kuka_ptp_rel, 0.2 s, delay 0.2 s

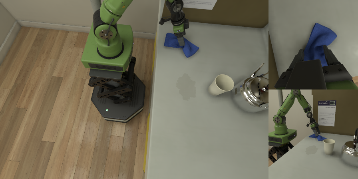R joints -16 31 14 127 20 0 26, 419 121 41, 44 -3 -90, -6 -100 0, 69. Torso joints 228. Camera 215 -497 706, -4 37 -93, 99 12 0

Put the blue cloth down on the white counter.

PTP_REL {A1 0.17, A2 -5.89, A3 0.47, A4 -1.00, A5 -0.44, A6 6.76, A7 -0.94}
GRIP(94.0)
